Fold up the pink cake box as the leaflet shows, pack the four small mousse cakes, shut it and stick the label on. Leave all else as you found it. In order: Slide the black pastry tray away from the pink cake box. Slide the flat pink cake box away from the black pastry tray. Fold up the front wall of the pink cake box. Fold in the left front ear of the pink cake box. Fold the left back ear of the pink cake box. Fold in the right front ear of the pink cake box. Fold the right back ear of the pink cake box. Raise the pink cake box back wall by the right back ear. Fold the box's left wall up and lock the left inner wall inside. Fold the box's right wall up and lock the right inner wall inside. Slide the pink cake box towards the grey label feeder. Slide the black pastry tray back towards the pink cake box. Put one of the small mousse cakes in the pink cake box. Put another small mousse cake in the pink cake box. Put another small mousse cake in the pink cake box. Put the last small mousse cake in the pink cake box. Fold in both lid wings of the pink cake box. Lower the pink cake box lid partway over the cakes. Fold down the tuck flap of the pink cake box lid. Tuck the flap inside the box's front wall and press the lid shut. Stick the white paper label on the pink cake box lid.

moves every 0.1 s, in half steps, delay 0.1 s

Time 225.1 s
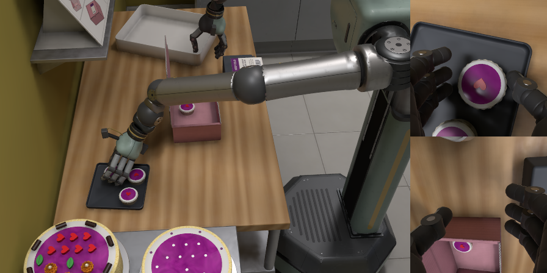C546 R497762603483599499598517503059t500461645i523537646m500537647r477538646e546664661 L421787486443578473484522596059t500540645i523463647m500463646r477462647e524696479

Lt500499501
Lt500498501
Lt500497500
Lt500497499
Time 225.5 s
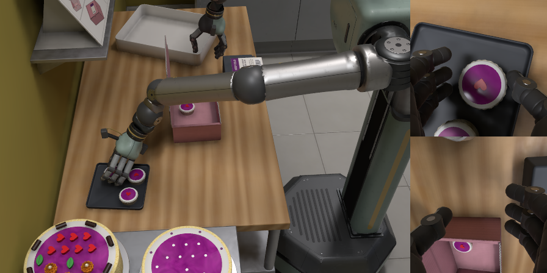C546 R497762603483599499598517503059t500461645i523537646m500537647r477538646e546664661 L420786485444578473485523596059t500540646i523463647m500463646r477462647e524696479

Lt500499499
hold
Lt500502500
L506498499
hold
